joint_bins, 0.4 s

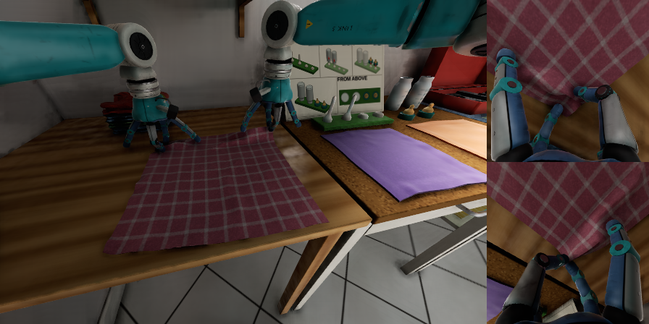R joints 68 34 -61 73 -109 87 -129, 557 -173 802, 5 0 -100, 100 -4 5, 0, tips 0 -7 121, 75 0 122, 0 4 119, -82 0 119. L joints 67 17 -49 52 57 -91 38, 573 117 771, 0 0 -100, -100 5 0, 27, tips 0 20 121, 90 0 114, 0 -20 121, -90 0 113. Torso joints 391. Base. Head -11 37. Camera 162 -17 996, 78 -16 -61, -20 -98 0

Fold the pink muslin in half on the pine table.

128 128 128 128 128 128 128 0 128 128 128 128 128 128 128 128 128 128 128 128 128 128 128 128 128 128 128 47 128 127 128 129 128 128 128 130 128 131 128 130 128 128 128 128 128 128
